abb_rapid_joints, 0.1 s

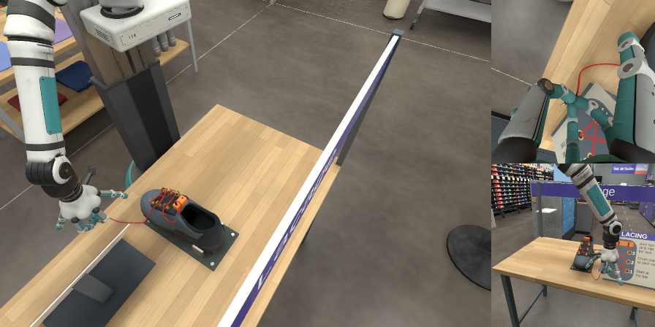R joints 52 67 74 0 38 -35, 447 -495 86, 1 -1 -100, 96 -29 1, 1, tips 0 -8 134, 98 -32 141, 6 6 134, -7 7 134, -99 -32 140. Torso joints 859. Base. Camera 1028 -482 849, -39 46 -80, 76 65 0
MoveAbsJ [52.0,66.9,74.1,0.0,38.4,-35.3], vmax, fine, tool0;
g_MoveTo 1.4;
Set_thumb [0.0,-7.9,133.8];
Set_index [97.8,-31.6,140.6];
Set_middle [5.8,5.6,134.2];
Set_ring [-6.7,7.5,134.3];
Set_little [-99.4,-32.5,140.3];
Set_torso [858.8];
Set_base [0.0,0.0,0.0];

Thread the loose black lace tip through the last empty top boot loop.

MoveAbsJ [52.4,66.4,74.4,3.1,39.2,-36.5], vmax, fine, tool0;
g_MoveTo 0.0;
Set_thumb [0.0,-3.2,130.3];
Set_index [97.7,-31.5,140.7];
Set_middle [1.9,2.6,131.1];
Set_ring [-2.5,2.5,130.1];
Set_little [-103.8,-33.8,136.7];
Set_base [0.0,-0.1,0.0];
